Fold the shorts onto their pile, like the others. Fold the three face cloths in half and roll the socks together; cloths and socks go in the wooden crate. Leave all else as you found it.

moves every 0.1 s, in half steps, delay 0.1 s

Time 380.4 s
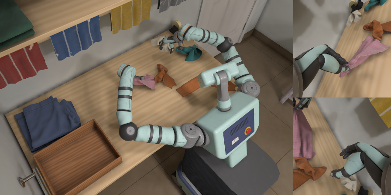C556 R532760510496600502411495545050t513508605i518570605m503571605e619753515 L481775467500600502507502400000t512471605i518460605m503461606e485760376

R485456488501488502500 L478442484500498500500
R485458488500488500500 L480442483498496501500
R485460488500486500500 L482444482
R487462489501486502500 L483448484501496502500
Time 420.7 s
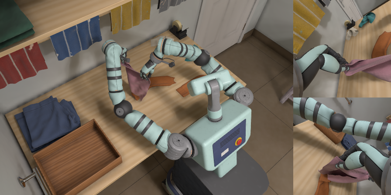C556 R505749447498600503413500451000t512531606i518539605m503543607e580746482 L473748476501600502475502403000t513470605i518460605m503463605e478754402

Re510494497 Le510486493
Re512490496 Le511482492
Re513490495 Le513482491
Re512492494 Le514482493
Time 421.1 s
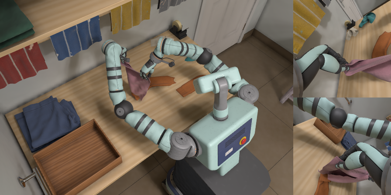C556 R505749447498600503413500451000t512531606i518539605m503543607e583742481 L473748476501600502475502403000t513470605i518460605m503463605e479749399

Re512490494 Le515480494
Re511490492 Le515480494
R504502498e511490490 Le515478494
Re511488490 L502500499e517476493
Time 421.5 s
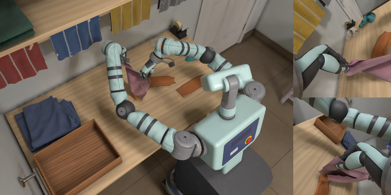C556 R505749447499600503413500451000t512531606i518539605m503543607e586739479 L473748476501600502475502403000t513470605i518460605m503463605e481745396

Re512488489 Le518476495
R504500498e510490488 L502500499e517478498
Re508492489 Le515482499
Re505494493 L500498500e513484502
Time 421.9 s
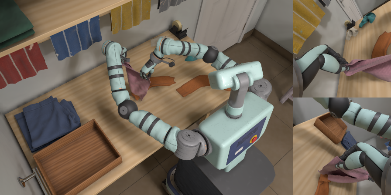C556 R505749447498600503413500451000t512531606i518539605m503543607e589735477 L473748476501600502475502403000t513470605i518460605m503463605e484740393

R504498498e505494493 Le511486503
Re503496494 Le510488502
L501494497
hold
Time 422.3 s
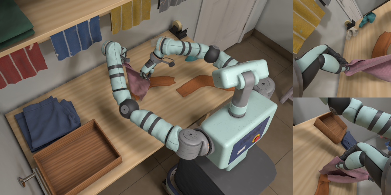C556 R505749447499600503413500451000t512531606i518539605m503543607e590733475 L473748477501600502475502403000t513470605i518460605m503463605e486737392

L502496499
hold
hold
hold
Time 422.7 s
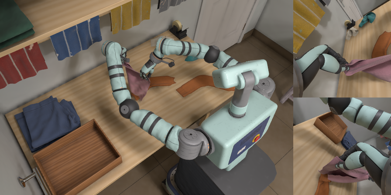C556 R505749447499600503413500451000t512531606i518539605m503543607e590733475 L473748477501600502475502403000t513470605i518460605m503463605e486737392

hold
R505496497 L504494498 B500501500
R507496501 L505496502 B500502500
R510498502 L506496503 B500504500
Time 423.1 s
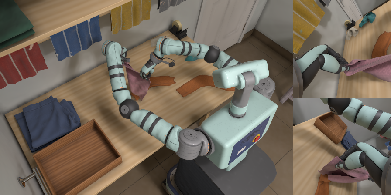C556 R505749447499600503413500451000t512531606i518539605m503543607e590733475 L473748476501600502475502403000t513470605i518460605m503463605e486737392

R513498504 L510494506 B500506500
R514496506 L513494507 B499507500
R517496507 L515494508 B499508500
R521496509 L519494510 B500510500
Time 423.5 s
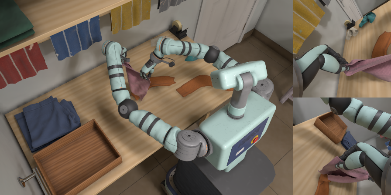C556 R505749447499600503413500451000t512531606i518539605m503543607e590733475 L473748477501600502475502403000t513470605i518460605m503463605e485737392

R523498513 L519496515 B500512500
R521498514 L520498517 B499513500
R524496515 L522496516 B499513501
R525496514 L524492515 B499514501
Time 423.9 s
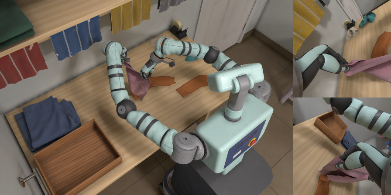C556 R505749447498600503413500451000t512531606i518539605m503543607e590734475 L473749477501600502475502403000t513470605i518460605m503463605e483736391

R527498517 L525494518 B499515500
R528498519 L526496520 B500516500
R528498519 L525496518 B500516500
R527498517 L525496521 B499516500
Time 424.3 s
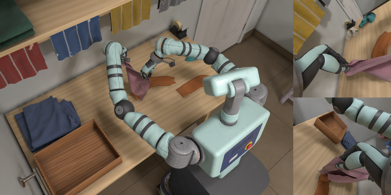C556 R505749447498600503413500451000t512531606i518539605m503543607e590735474 L473748477501600502475502403000t513470605i518460605m503463605e481735390

R529498516 L525496518 B499516500
R529496516 L527494517 B499515500
R527496517 L525494518 B499515500
R527498517 L525496518 B499514501
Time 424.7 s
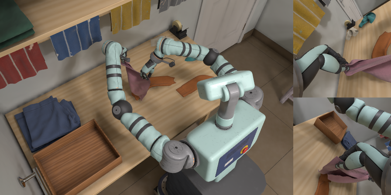C556 R505749447498600503413500451000t512531606i518539605m503543607e590736473 L473748477501600502475502403000t513470605i518460605m503463605e479734389

R524500515 L522496516 B500513501
R523498513 L519496515 B500513500
R521498514 L518498513 B499512500
R519498510 L516496510501502502500 B499510500
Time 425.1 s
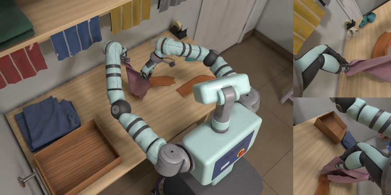C556 R505749447498600503413500451000t512531606i518539605m503543607e589736472 L473748477501600502475502403000t513470605i518460605m503463605e477733388

R517496507 L515494508 B500508500
R515498508 L514494509 B500507500
R513500507 L508496507 B500506500
R510498502 L506498503 B500504500
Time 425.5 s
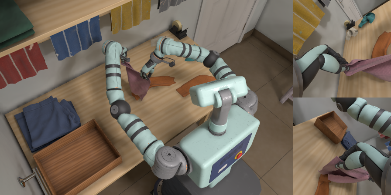C556 R505749447498600503413500451000t512531606i518539605m503543607e590737470 L473748477501600502474502403000t513470605i518460605m503463605e477732388

B500502500
hold
hold
R502498499500500500500 L503496496
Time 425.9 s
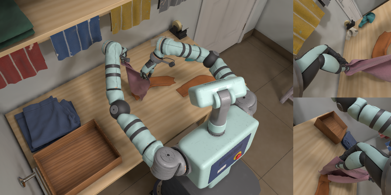C556 R505749447498600503413500451000t512531606i518539605m503543607e589737470 L473748477501600502474502403000t513470605i518460605m503463605e476732387

hold
hold
hold
R503496496
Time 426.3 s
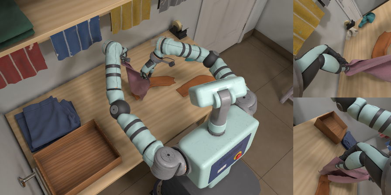C556 R505749447499600502413500451000t512531606i518539605m503543607e589737470 L473748477501600502474502403000t513470605i518460605m503463605e476732387

hold
hold
hold
hold
hold
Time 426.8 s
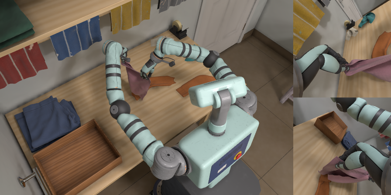C556 R505749447499600502413500451000t512531606i518539605m503543607e589737470 L474748477501600502474502403000t513470605i518460605m503463605e476732387

hold
R489498488 L492498489
R475500479499500503500 L484500481500498500500
R468502474497500504500 L477500478
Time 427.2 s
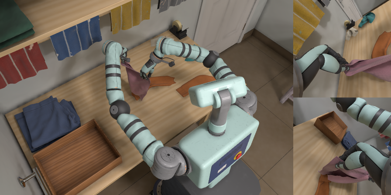C556 R504749446499600502413500451000t512531606i518539605m503543607e588737470 L473748476501600502474502403000t513470605i518460605m503463605e476733387

R466504470 L474502475500498500500
R464506469496500502500 L475504474500496500500
R464508469497500504500 L475506474
R465510471497500504500 L474510473501498502500
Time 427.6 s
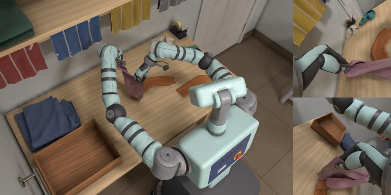C556 R496750441498600499413498451000t512531606i518539605m503543607e582737466 L467750472501600502477502403000t513470605i518460605m503463605e471735383

R465512471497500504500 L473514474501496502500
R465516471 L473520474
R465524471499502503500 L473526474500498500500
R467534472497502504500 L471534475
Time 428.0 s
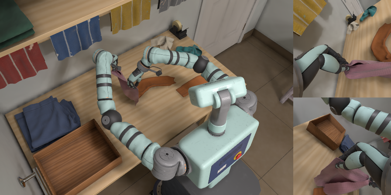C556 R488754435496600498413495451000t512531606i518539605m503543607e575739462 L461754467500600502479502402000t513470605i518460605m503463605e467739378

R467542472499502503500 L471542475497496499500
R468548474499502503500 L471548475
R470554473499502503500 L473552474500498500500
R471556475499502503500 L473556474501496502500
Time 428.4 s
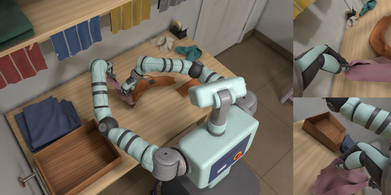C556 R480764429494600497412493453000t512531606i518539605m503543607e569745457 L453763461500600501481501402000t513470605i518460605m503463605e463746372

R471554475500502504500 L473556474
R473552474500502504500 L474554475500498500500
R474552475499504503500 L474552475500498500500
R475550477 L475550477500496500500
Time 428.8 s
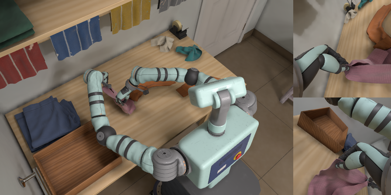C556 R472777423493600496412492454000t512531606i518539605m503543607e565752451 L447777456500600502483502402000t513470605i518460605m503463605e461754366

R475550477499502503500 L475548479
R477550478 L477548478500498500500
R478546480500502504500 L478546480
R479544482 L478544480501498502500
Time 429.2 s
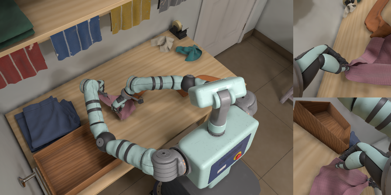C556 R466789418492600496411491455000t512531606i518539605m503543607e561758444 L440789451501600502485502401000t513470605i518460605m503463605e460760361

R481542481499502503500 L481542481
R481538481499504503500 L481538481500498500500
R481534481499502503500 L481536481
R482530482499500503500e481496472 L482530482
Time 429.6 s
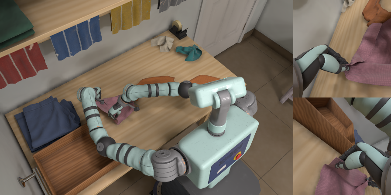C556 R460799414490599495410489457000t512531606i518539605m503543607e557761437 L435799447500600502486502401000t513470605i518460605m503463605e461764358

R483526484499500503500e481486476 L482526482
R484522486e481486472 L483524484
R488518486499500503500e482490471 L486520487
R495508491e490494480 L494510489
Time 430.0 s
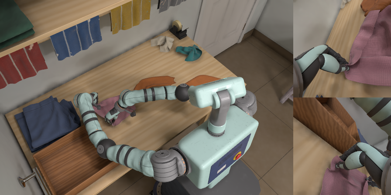C556 R456806410489599495411487457000t512531606i518539605m503543607e553760431 L430806443500600502486502401000t513470605i518460605m503463605e461767357

hold
hold
R504496500
hold
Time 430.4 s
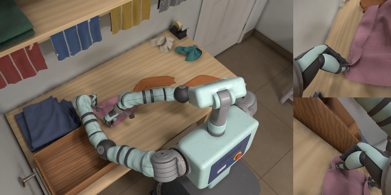C556 R454808409488599494411487457000t512531606i518539605m503543607e552759430 L429808442500600502486502401000t513470605i518460605m503463605e461767356

hold
hold
hold
R504494500
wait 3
R506494499t505535481i497482489m501488492
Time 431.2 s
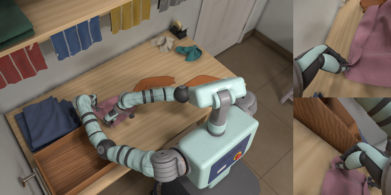C556 R454808409488599494411487457000t512531606i518539605m503543607e552759429 L429808442500600502486502401000t513470605i518460605m503463605e461767356

R506494499499502503500t503516492i499498497m500501497
R506494499t501493498i500517502m500514499e501494506
Rt501484499i500521500m500517499e498488505
R506494499t502480500i500521500m500518500
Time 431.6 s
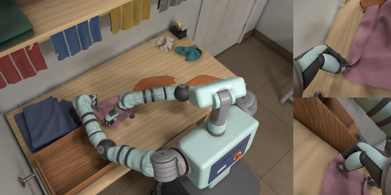C556 R454807409487599494410486458005t512532603i518548605m503550605e553758431 L429808442500600502486502401000t513470605i518460605m503463605e461767356

Rt500487501i500511500m500510500
Rt500496500i500504500m500504500
hold
Ri500499500
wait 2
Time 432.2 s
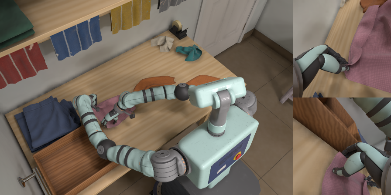C556 R455807409487599494410486458034t513516604i518563605m503563605e553757432 L429808442500600502486502401000t513470605i518460605m503463605e461767356

R505476502502500499500
R505456504503500496500e493464508
R506452508502500495500e491452509
R508456516502500495500e494458510
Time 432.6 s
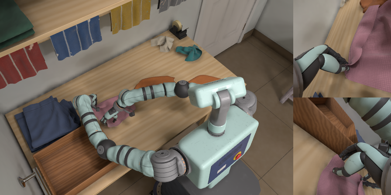C556 R455802410489599495410488458034t513516604i518562605m503563605e552754433 L429808442500600502486502401000t513470605i518460605m503463605e461767356

R513464529502500495500
R518474543502502495500
R523478558502502495500
R527482569503502496500
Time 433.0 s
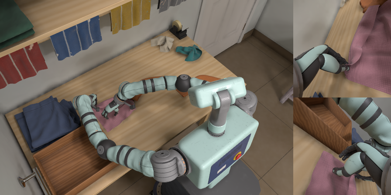C556 R457795418493600497409492459034t513516604i518562605m503563605e553747438 L429808442500600502486502401000t513470605i518460605m503463605e461767356

R529486573503504496500
R527490574503504494500
R523498569
R517504563503502496500
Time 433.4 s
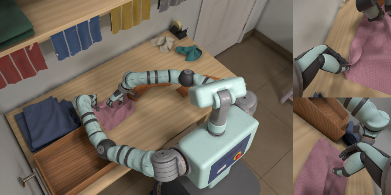C556 R463793435497600499408496460034t513516604i518562605m503563605e557746445 L429808442500600502486502401000t513470605i518460605m503463605e461767356

R513508556502502495500
R511510551
R509512543502502499500
R509510534502502499500
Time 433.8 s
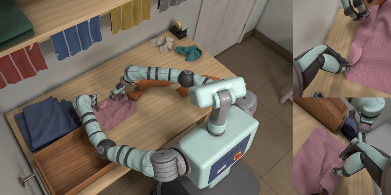C556 R465796447499600499408499461034t513516604i518562605m503563605e557746445 L429808442500600502486502401000t513470605i518460605m503463605e461767356

R507506519
hold
hold
hold
hold
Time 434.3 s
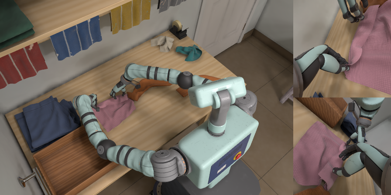C556 R465798451500600500408500462034t513516604i518562605m503563605e556747442 L429808442500600502486502401000t513470605i518460605m503463605e461767356

hold
R508496498
R510496497
hold
hold
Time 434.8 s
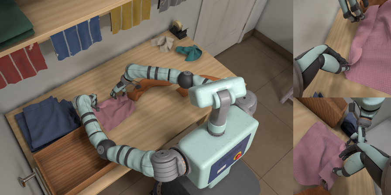C556 R465798451500600500408500462034t513516604i518562605m503563605e556747443 L429808442500600502486502401000t513470605i518460605m503463605e461767356

hold
R508492498499508503500t500502500i500498500m500497500
R511488499499516507500t500506499i500496499m500498499
R513488500501518511500t500501500i500499500m500498500e535498541
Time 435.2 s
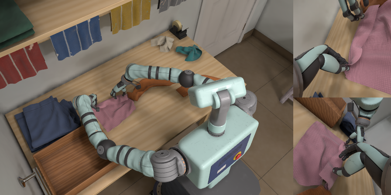C556 R466797451498600500406498466032t513517604i518561605m503562605e558747445 L429808442500600502486502401000t513470605i518460605m503463605e461767356

R513490500499520512500t500506499i500496499m500498499e533494537
R514490497498522513500t501513497i500491498m500495499
R514490497498524513500t500498501i500501501m500500501
R514490497498526513500i500504501
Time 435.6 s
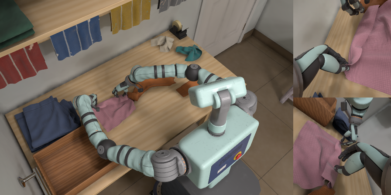C556 R468796451490599501402490482018t513526603i518555604m503558604e567746455 L429808442500600502486502401000t513470605i518460605m503463605e461767356

R514492497498526514500
R516492496498528514500m500501500
R516494496498530514500t500499500
R515496494498530517500
